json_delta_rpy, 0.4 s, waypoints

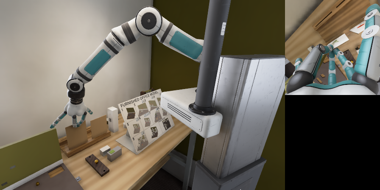R 387 597 973, 26 11 -96, -88 -37 -28, 0, tips 0 -9 147, 106 -34 135, 5 6 149, -6 6 147, -105 -34 136. Base. Camera -384 571 1387, 85 -40 -33, -42 -91 2

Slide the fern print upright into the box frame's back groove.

{"arm": {"position": {"x": 0.6, "y": 0.0, "z": 73.0}, "rotation": {"roll": -1.1, "pitch": 2.7, "yaw": -0.5}, "grip": 0.01, "thumb": {"thumb_x": 0.0, "thumb_y": 16.6, "thumb_z": -9.9}, "index": {"index_x": -10.7, "index_y": 3.2, "index_z": 6.9}, "middle": {"middle_x": -12.0, "middle_y": -15.6, "middle_z": -11.9}, "ring": {"ring_x": 10.6, "ring_y": -11.6, "ring_z": -9.1}, "little": {"little_x": 6.0, "little_y": 2.0, "little_z": 4.0}}}
